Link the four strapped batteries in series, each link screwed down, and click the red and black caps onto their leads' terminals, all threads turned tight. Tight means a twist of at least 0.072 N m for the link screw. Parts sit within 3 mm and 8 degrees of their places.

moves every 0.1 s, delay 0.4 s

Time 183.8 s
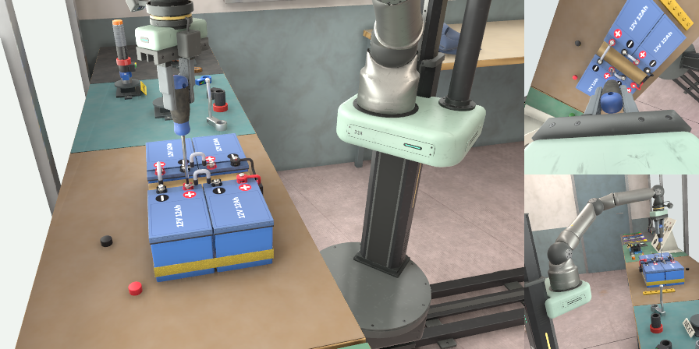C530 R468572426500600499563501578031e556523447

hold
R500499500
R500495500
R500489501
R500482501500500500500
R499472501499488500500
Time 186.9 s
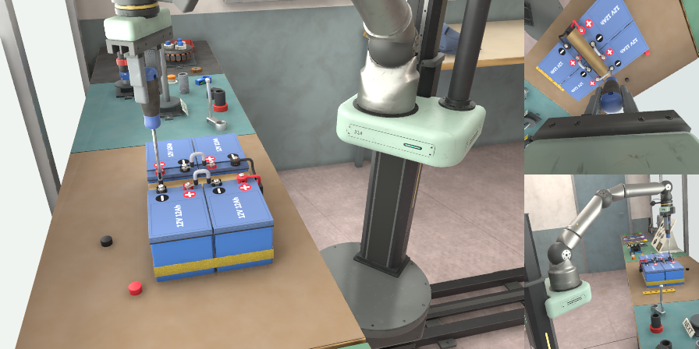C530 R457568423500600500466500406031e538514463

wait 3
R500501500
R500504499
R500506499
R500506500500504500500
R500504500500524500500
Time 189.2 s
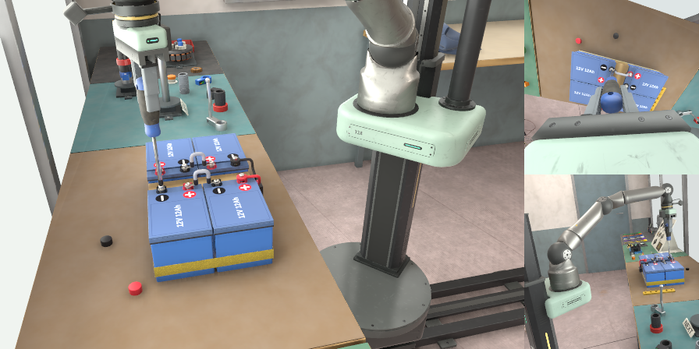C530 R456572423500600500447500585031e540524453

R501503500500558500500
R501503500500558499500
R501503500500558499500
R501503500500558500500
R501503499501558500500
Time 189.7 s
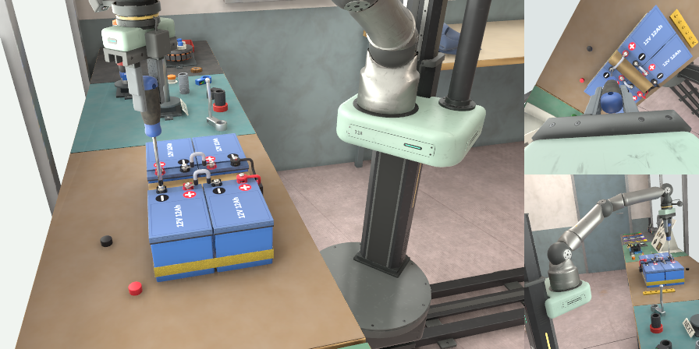C530 R456572423500600500561500579031e542527451

R501503499500554499500
R501503500500534499500
hold
hold
R500503500500501499500
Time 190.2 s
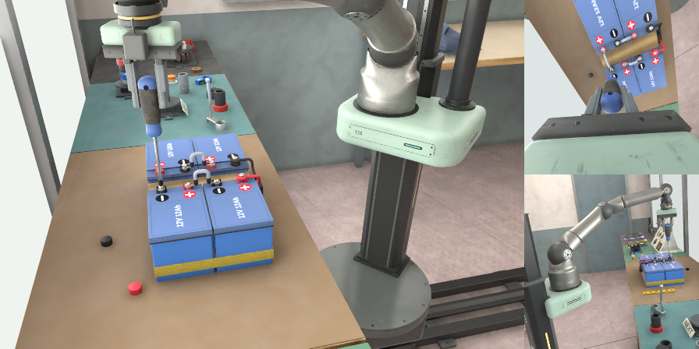C530 R457572423500600500598500482031e542531448

hold
hold
R501499499
R501496499500495500500
R500495500500475500500
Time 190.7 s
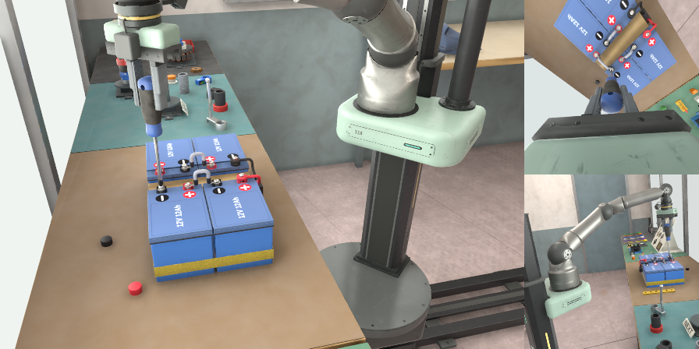C530 R457572423500600500588500453031e542531448

R500497501500454499500e498497503
R499499501500444500500
R499500500500443500500
R499499500500443500500
R498500500500442500500
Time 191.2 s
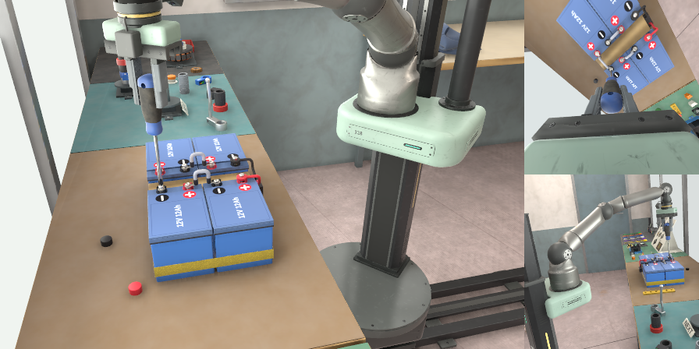C530 R457571423500600500595500468031e542530449

R499500500500442501500
R499500500500443501500
R500499499500443500500
R499500499500442500500
R500499499500442500500
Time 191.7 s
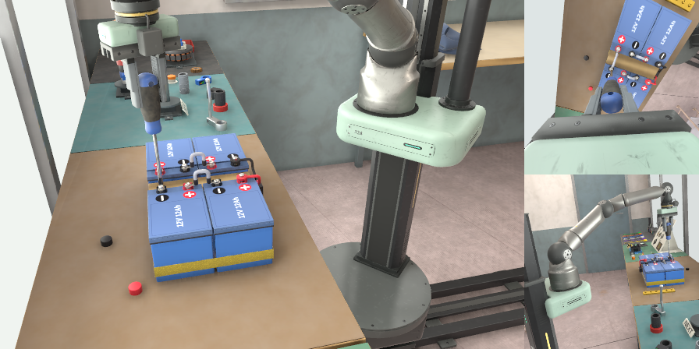C530 R456571423501600500572500569031e541528451

R501500499500442500500
R500500499500442500500
R500499499500443500500
R500499499500443500500
R501500499500442500500e499496504
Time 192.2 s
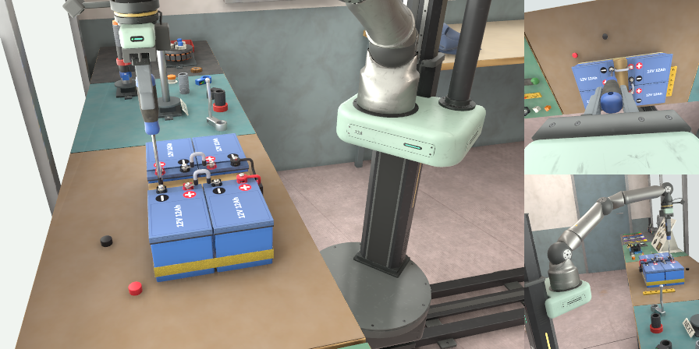C530 R456570423500600500471500596031e540523454

R501500500500443500500
R501500500500443500500
R501499501500443500500
R501500500500442500500
R501500500500442500500
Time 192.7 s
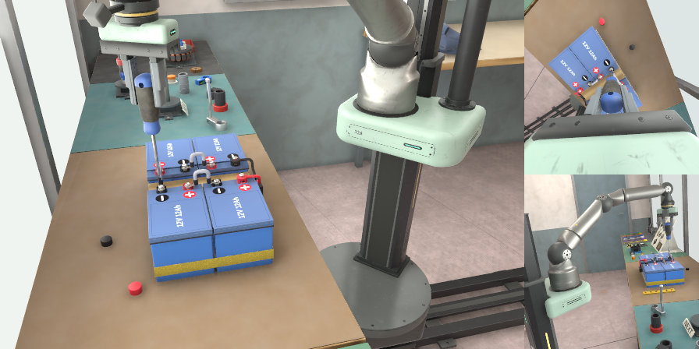C530 R456570423500600500401500516031e540520457

R501500501500447500500
R501504501501467500500
R500506500501493500500
R500505499500523500500
R499503499500546500500
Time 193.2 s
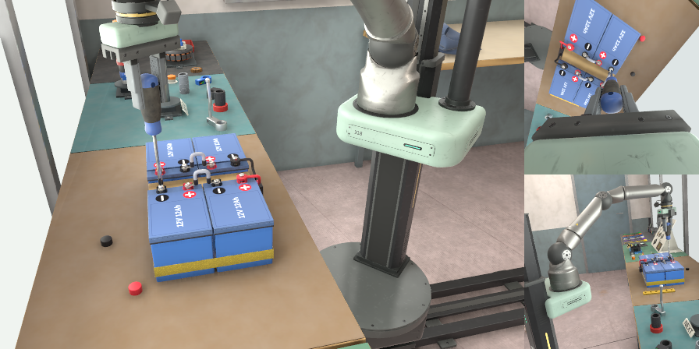C530 R457571423500600500441500419031e539516460

R499503499500556500500
R499503499500559500500
R499503500500559500500
R499503500500559500500
R499503500500559500500
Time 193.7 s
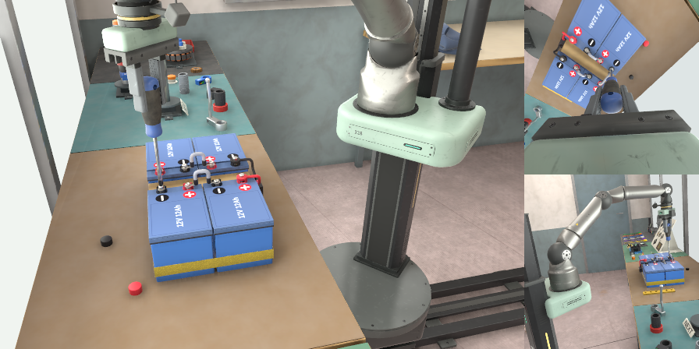C530 R457572423500600500444500417031e539516460

R499503500500559500500
R499503500501559500500
R500503500501558500500
R500503500501558500500
R500503501500559500500
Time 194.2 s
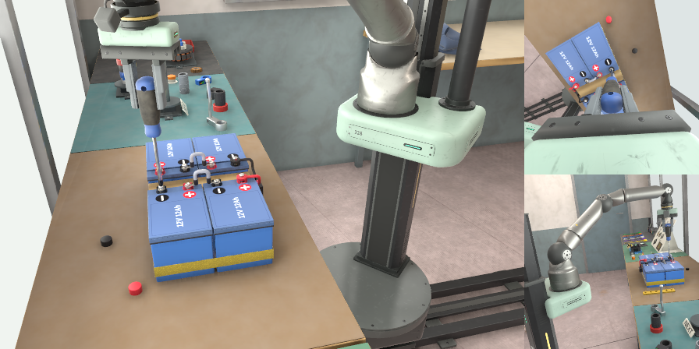C530 R456572423500600500403500523031e540520456

R501503501500559500500
R501503501501559500500
R501503500501559500500e502512491
R501503500501559500500
R501503500501559500500
